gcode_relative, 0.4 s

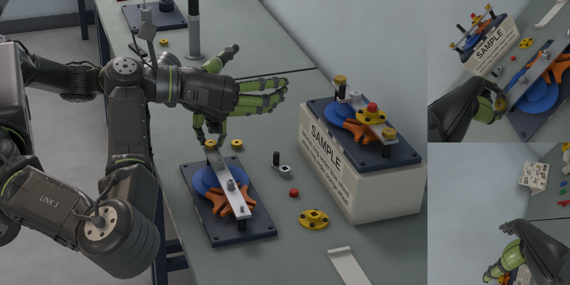R 489 -225 483, 90 44 4, 43 -88 -21, 96, tips 15 -12 123, 21 106 124, 4 106 125, -13 107 122, -28 104 102. L 509 167 83, 0 0 -100, -97 26 0, 8, tips 3 -30 125, 27 -61 125, 7 -45 70, -10 -41 62, -22 -41 56. Base. Camera 143 -1241 1027, 22 81 -54, 96 -26 -1

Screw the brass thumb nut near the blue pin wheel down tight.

T1 G91 G1 X0.3 Y0.4 Z0.0
T2 G91 G1 X0.0 Y0.0 Z0.0 A0.0 B0.0 C0.0 S7.8
T2 M100 (thumb) -10.3 16.2 2.3
T2 M100 (index) 8.4 -15.5 4.0
